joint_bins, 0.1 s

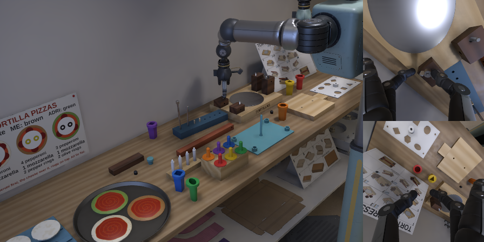R joints 135 56 -130 112 -80 21 9, 475 -352 323, 0 0 -100, -64 77 0, 25, tips 0 -22 144, 23 101 131, 0 21 146, -23 98 133. L joints 88 10 -113 61 -67 9 97, 634 94 102, 2 -1 -100, -70 72 -2, 32, tips 0 25 145, 23 -101 131, 0 -24 146, -23 -101 130. Torso joints 874. Base. Camera -652 1466 949, 68 -56 -47, -67 -74 -8

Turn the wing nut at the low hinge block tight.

128 128 128 128 128 128 128 53 128 128 128 128 128 128 128 128 128 128 128 128 127 123 126 116 128 133 123 72 128 128 128 128 128 128 128 128 128 128 128 128 128 128 128 128
